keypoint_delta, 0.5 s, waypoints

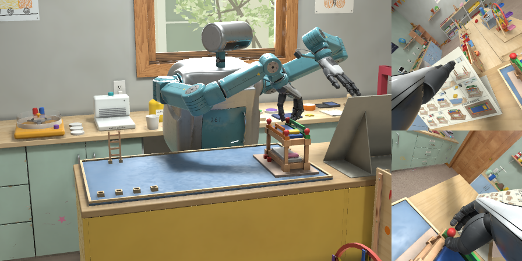R 330 431 1941, -8 100 1, 93 7 37, 25, tips 15 27 124, 24 66 125, 7 67 125. L 481 350 1923, 0 100 0, -59 0 80, 30, tips 55 -104 75, 27 -143 97, 4 -153 102. Base. Camera 591, 0 24 97, 100 1 0

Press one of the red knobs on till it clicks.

R499490500495499498503500501t499499500i500500500m500499500 L500500500503500496497500504t500500500i500500501m500500499 B500500500
